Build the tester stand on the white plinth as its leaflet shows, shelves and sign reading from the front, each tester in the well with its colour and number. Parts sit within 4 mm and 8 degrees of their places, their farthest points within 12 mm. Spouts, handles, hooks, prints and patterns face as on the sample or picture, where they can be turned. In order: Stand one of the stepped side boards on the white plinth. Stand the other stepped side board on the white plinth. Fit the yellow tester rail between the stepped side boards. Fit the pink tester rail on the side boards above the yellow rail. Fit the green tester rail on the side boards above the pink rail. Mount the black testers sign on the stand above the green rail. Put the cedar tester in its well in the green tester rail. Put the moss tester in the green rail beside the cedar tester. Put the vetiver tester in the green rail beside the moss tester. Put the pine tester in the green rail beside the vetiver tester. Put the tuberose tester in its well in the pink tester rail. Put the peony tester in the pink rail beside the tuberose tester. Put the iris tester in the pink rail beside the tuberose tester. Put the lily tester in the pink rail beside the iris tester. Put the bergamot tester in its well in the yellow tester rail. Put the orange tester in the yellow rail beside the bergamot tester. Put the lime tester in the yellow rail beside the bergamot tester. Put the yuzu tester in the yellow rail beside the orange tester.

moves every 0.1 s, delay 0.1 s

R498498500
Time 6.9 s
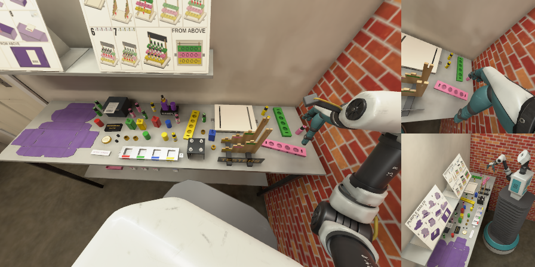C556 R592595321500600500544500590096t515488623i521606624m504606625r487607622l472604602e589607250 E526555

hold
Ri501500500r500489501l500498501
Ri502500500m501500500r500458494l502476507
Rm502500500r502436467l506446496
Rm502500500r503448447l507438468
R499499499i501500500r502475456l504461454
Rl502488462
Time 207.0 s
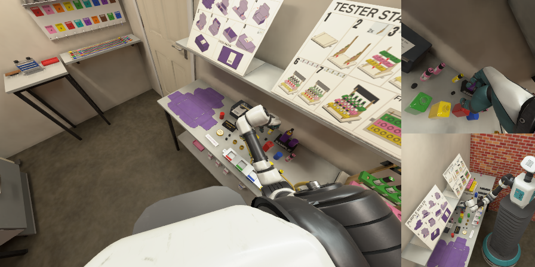C555 R588643361522598499582483554018t515524624i515570625m507543574r490540566l479539560e566624272 E486555

R502504520495491493500
R504508534492484489500
R504510544489479486500
R504512549488477485500
R505512549488478486500
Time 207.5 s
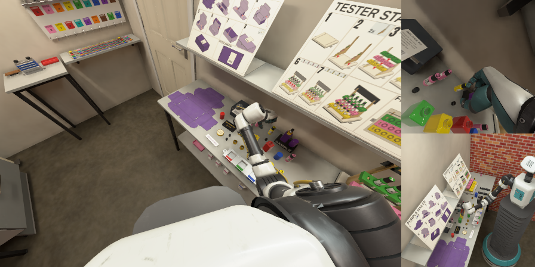C555 R591646375538592493564479574018t515524624i515570625m507543574r490540566l479539560e560621283 E486555

R506511542489481489500
R507509533491486493500
R504509518495492497500
R502508506
R499505499
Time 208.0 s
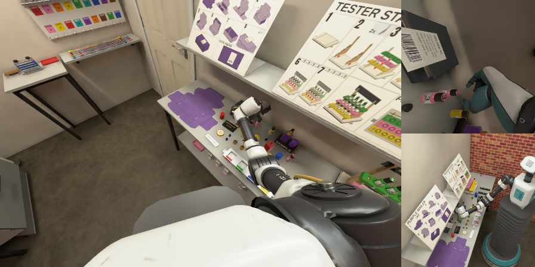C555 R595652391551585490542485590018t515524624i515570625m507543574r490540566l479539560e557616294 E486555

R499501498
hold
hold
hold
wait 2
R501497498
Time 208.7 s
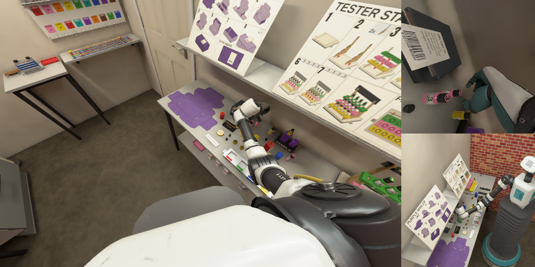C555 R594654391551585491542485590018t515524624i515570625m507543574r490540566l479539560e557616294 E486555

hold
hold
hold
R498506499
R498513499500499500500
R498516499
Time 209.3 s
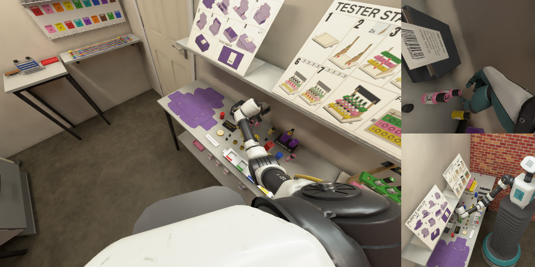C555 R595655391551585490542485590018t515524624i515570625m507543574r490540566l479539560e556616294 E486555

R499512499
R499507499
hold
hold
hold
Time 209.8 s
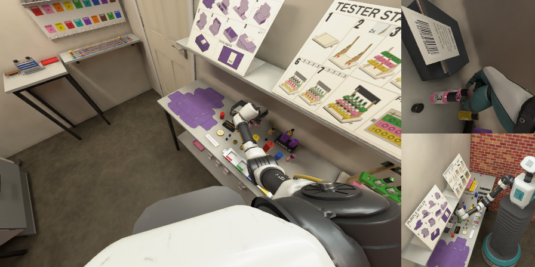C555 R594660391551585491541485590018t515524624i515570625m507543574r490540566l479539560e556616294 E486555

R499487499
R499478499
R497473499500498499500
R495478498500496499500
R496490499
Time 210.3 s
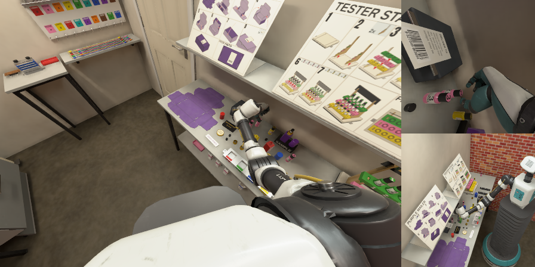C555 R594653391552585492539485591018t515524624i515570625m507543574r490540566l479539560e557616293 E486555

R498502499
R499506499
hold
hold
hold
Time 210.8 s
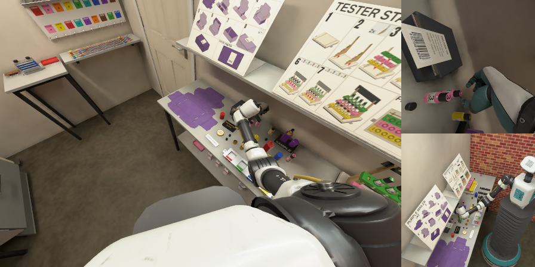C555 R593653391552585493538485591018t515524624i515570625m507543574r490540566l479539560e557617292 E486555

hold
R500503499
R500508499500500501500
R501512499
R501513499
R500511499
R500507499
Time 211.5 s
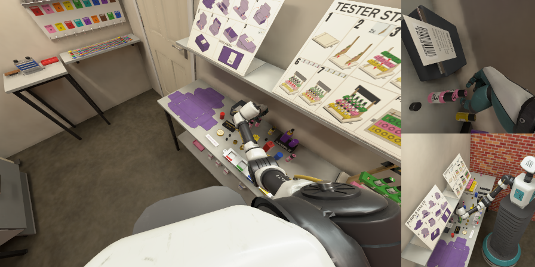C555 R594658391552585493538485591018t515524624i515570625m507543574r490540566l479539560e557617293 E486555

hold
hold
hold
Rt500504500i500495500
hold
Rt500504500
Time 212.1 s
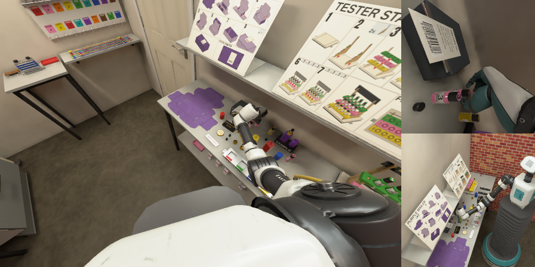C555 R594660392552585493538485591015t515525624i515568625m507543574r490540566l479539560e556617293 E486555

Rt500504500i500495500
Ri500495500
Rt499504500i500495500
Rt499504500i500495500
Rt500501500i500498500
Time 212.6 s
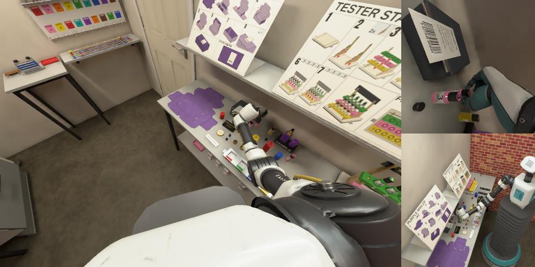C555 R594660392552585493538485591008t515530624i516562626m507543574r490540566l479539560e556617293 E486555

R499499499t501505499i501494498m500500499r500500498l500500499
Rt501507498i501492497m500500497r500500497l500500497
R499497499t501509497i501491497
R499489499m500500497r500500497
R499479498501499500500t501509498i501491498m500500497r500500497l501501498
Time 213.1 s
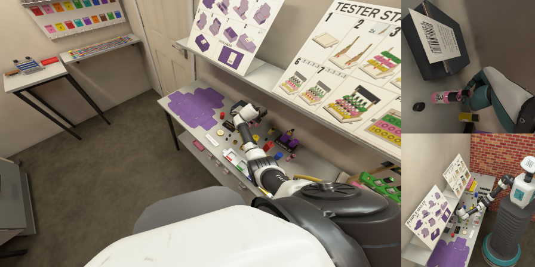C555 R594660392552585493538485591006t515531624i516560625m507544571r490540563l479539557e556617293 E486555

R496469490501494499500m500500497l501501498
R491465480502487499500t501509498m500500497r500500497l501501498
R486467470502480499500m500500497l500500498
R482471464502475500500t501510497m500500497r500501497l500500498
R479474461501472501500
